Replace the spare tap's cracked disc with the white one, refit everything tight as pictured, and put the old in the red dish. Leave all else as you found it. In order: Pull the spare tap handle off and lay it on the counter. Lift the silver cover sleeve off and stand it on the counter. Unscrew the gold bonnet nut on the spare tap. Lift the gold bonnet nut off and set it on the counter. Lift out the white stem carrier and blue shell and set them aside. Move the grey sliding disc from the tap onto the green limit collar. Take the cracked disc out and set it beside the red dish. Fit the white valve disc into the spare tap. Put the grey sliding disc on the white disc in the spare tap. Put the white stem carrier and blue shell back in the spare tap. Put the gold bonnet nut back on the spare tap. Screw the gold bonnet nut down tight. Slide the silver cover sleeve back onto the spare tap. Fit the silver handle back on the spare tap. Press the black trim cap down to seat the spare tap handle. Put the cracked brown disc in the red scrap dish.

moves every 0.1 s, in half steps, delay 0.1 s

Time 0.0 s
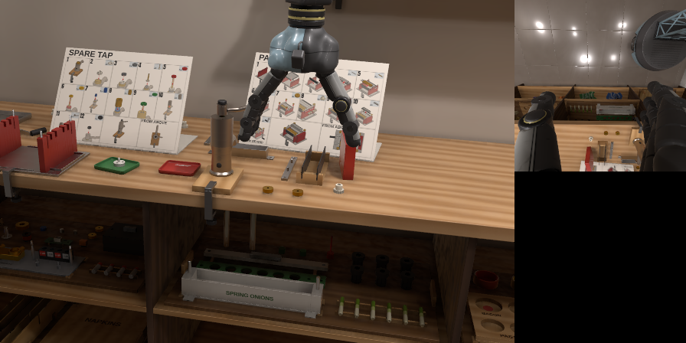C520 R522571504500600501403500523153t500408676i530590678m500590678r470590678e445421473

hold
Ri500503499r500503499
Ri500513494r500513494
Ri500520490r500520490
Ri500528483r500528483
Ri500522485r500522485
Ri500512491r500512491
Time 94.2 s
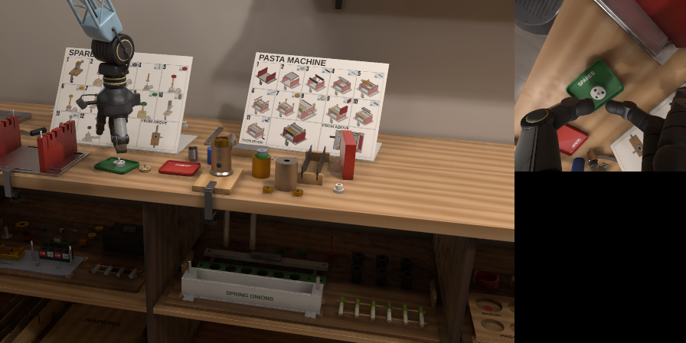C520 R409633649499600504461496592016t500479657i530624657m500518660r470623659e376470587

R500542500
R500528500
R500514498
hold
hold
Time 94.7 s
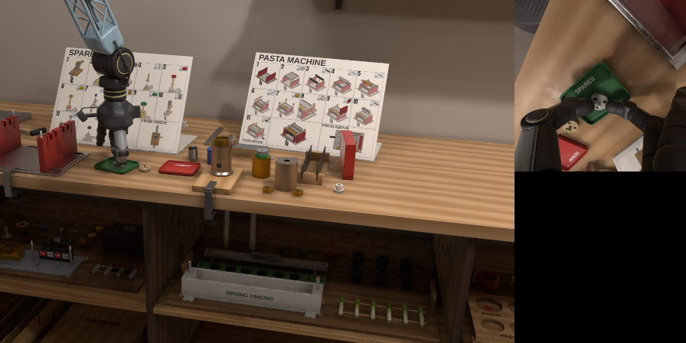C520 R409641649499600504462496592016t500479657i530624657m500518660r470623659e379475592

hold
Rt500503500m500497500r500502498
Rt500505500m500495500
hold
Rt500504500m500495500
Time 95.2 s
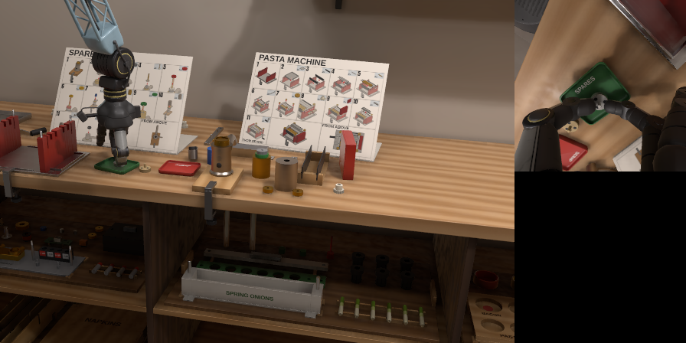C520 R409641649499600504462496592010t500482657i530624657m500515660r470622659e379475591

Rt500503500m500495500
Rt500503500m500495500
Rt500504500m500495500
Rt500500499m500498498r500502498
Rt500501498i500496503m500497497r500499501
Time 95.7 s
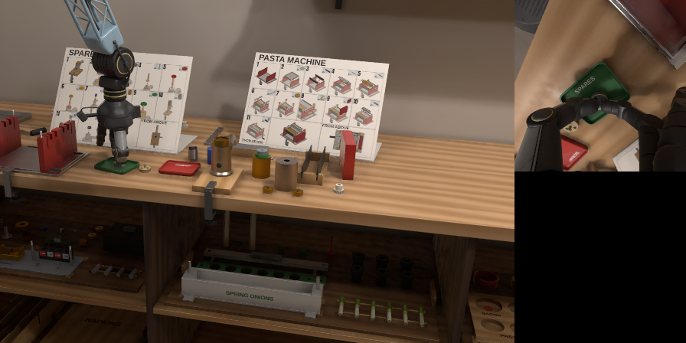C520 R409641649499600504462496592002t500485658i530624657m500511661r470622659e379475591

Ri500494505r500496503
R500494500t500503499i500493506m500495498r500495504
R500484500i500492506m500496499r500495504
R502466498500504500500i500493505r500494504
R508446497500512500500
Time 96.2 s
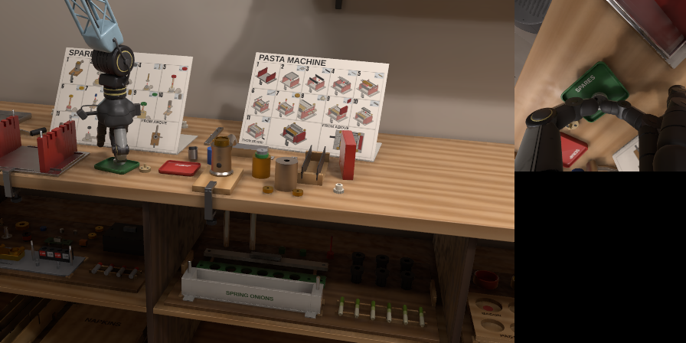C520 R409639649499600504462496592002t500485658i530615665m500510660r470616664e379474591

R525436495500518500500i500495503r500496503
R552440487500522500500i500494503r500495503
R576452482500524502500
R591462477500524502500i500496502r500497502e522494482
R595466476500526500500r500497502e522498486
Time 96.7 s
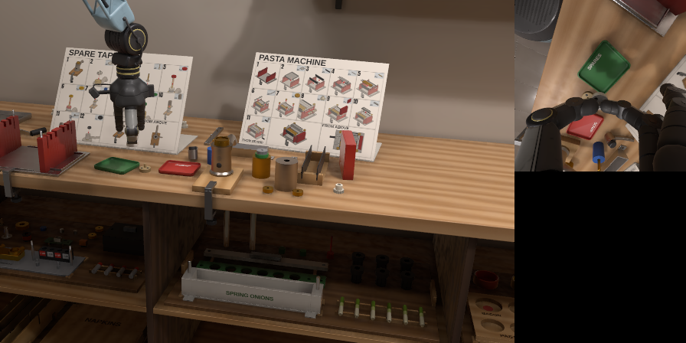C520 R421624646499600504479495598002t500485658i530607670m500510660r470608670e378467583

R597464476500526500500
R599464474498524500500
R599464474498524500500
R597466476500526500500
R597466476500526498500
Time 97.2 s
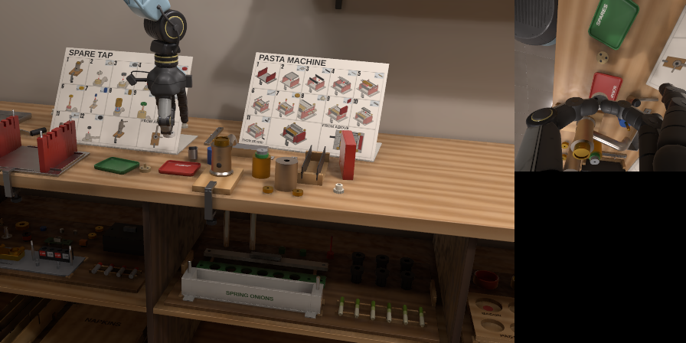C520 R447615640500600504503496600002t500485658i530606670m500510660r470606671e386467579

R599466474500524498500
R597466478500524500500
R591468477500524500500
R583476478500522500500
R562494484500520498500
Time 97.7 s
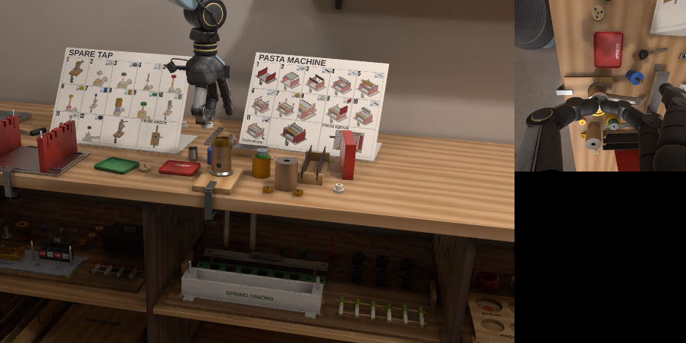C520 R473606634501600504525496597002t500485658i530605670m500510660r470606671e395470576

R541520490500518498500
R523534496500516500500e512524519
R508532497500510500500
R502520498
R498508500
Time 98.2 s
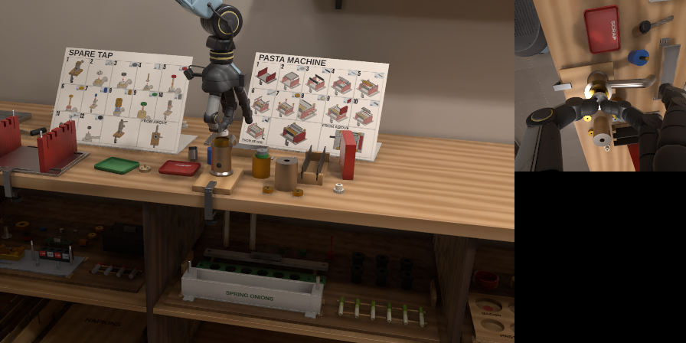C520 R481612632501600504538496592002t500485658i530605670m500510660r470606671e400475579

hold
hold
hold
hold
R500502500
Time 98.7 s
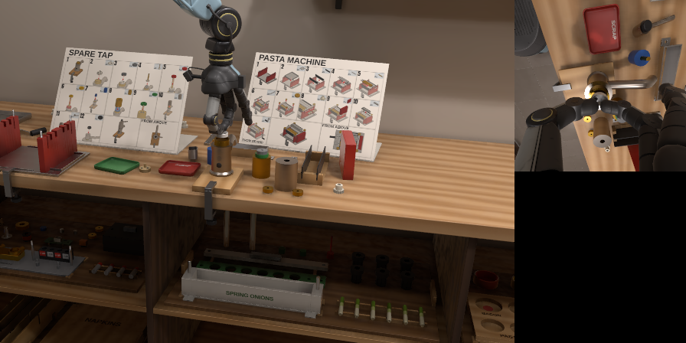C520 R481612632501600504538496592002t500485658i530605670m500510660r470606671e400476580

R498504500
R498506500
R498508500
R500508500
R500508498
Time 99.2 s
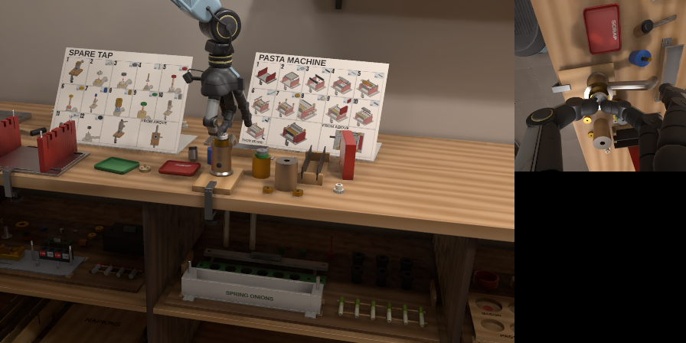C520 R481614632501600504538496592002t500485658i530605670m500510660r470606671e400476580

R500508498
R500508500
R500508502
R500500500
hold
